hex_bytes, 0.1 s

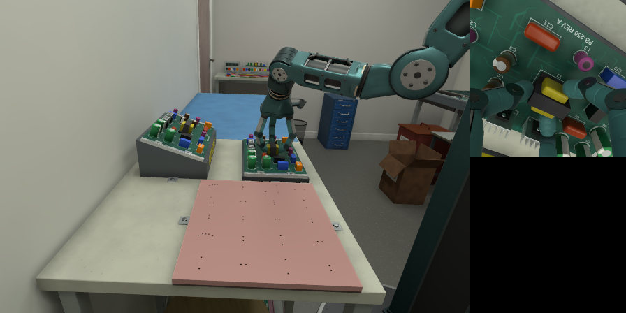R 121 280 732, -2 100 -1, -2 -1 -100, 36, tips 0 -26 152, 23 13 152, -23 13 152. Base. Camera 1100, 1 40 92, 100 -3 0

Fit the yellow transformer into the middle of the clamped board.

800800800800800800DB380080080080180D800800800800800800800
